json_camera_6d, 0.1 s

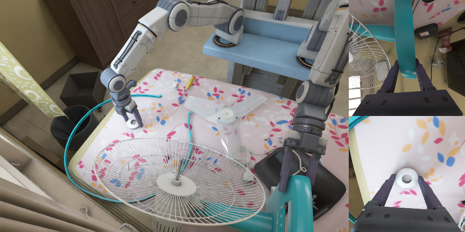R -174 24 877, 12 59 80, 88 31 -36, 64. L 282 177 486, -29 94 -15, 93 24 -29, 40. Camera 1434, -12 -59 -80
{"right": {"position": [-0.174, 0.024, 0.877], "rotation": [0.463, -0.746, 0.479, 0.879, 0.315, -0.359], "gripper": 0.064}, "left": {"position": [0.282, 0.177, 0.486], "rotation": [0.236, 0.220, 0.947, 0.926, 0.244, -0.288], "gripper": 0.040}}

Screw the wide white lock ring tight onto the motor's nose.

{"right": {"position": [-0.174, 0.025, 0.878], "rotation": [0.463, -0.746, 0.479, 0.879, 0.315, -0.359], "gripper": 0.058}, "left": {"position": [0.282, 0.178, 0.486], "rotation": [0.239, 0.219, 0.946, 0.931, 0.226, -0.288], "gripper": 0.032}}
